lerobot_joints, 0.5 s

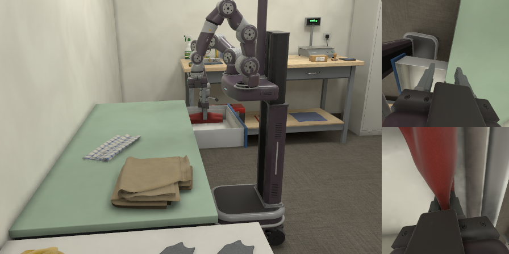R joints 48 56 36 106 0 -18 -49, 224 -368 47, 1 -1 -100, 3 -100 1, 24. L joints 4 2 27 125 -1 26 86, 320 207 319, -1 0 -100, 100 -1 -1, 51. Torso joints 718. Base. Camera 465 1915 759, -6 -94 -32, -100 7 -2
{"right_j1.pos": 47.7, "right_j2.pos": 56.1, "right_j3.pos": 35.9, "right_j4.pos": 105.6, "right_j5.pos": -0.2, "right_j6.pos": -18.1, "right_j7.pos": -48.9, "right_grip.pos": 25, "left_j1.pos": 3.6, "left_j2.pos": 2.3, "left_j3.pos": 26.6, "left_j4.pos": 125.4, "left_j5.pos": -0.7, "left_j6.pos": 26.1, "left_j7.pos": 86.4, "left_grip.pos": 54, "t1.pos": 717.7, "forward.pos": 0.0, "left.pos": 0.0, "turn_left.pos": 0.0}

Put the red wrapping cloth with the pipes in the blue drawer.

{"right_j1.pos": 47.5, "right_j2.pos": 57.7, "right_j3.pos": 36.1, "right_j4.pos": 104.2, "right_j5.pos": -0.1, "right_j6.pos": -18.4, "right_j7.pos": -48.8, "right_grip.pos": 15, "left_j1.pos": 3.4, "left_j2.pos": 2.2, "left_j3.pos": 26.4, "left_j4.pos": 125.3, "left_j5.pos": -0.8, "left_j6.pos": 26.4, "left_j7.pos": 86.6, "left_grip.pos": 54, "t1.pos": 716.8, "forward.pos": 0.0, "left.pos": 0.0, "turn_left.pos": 0.0}
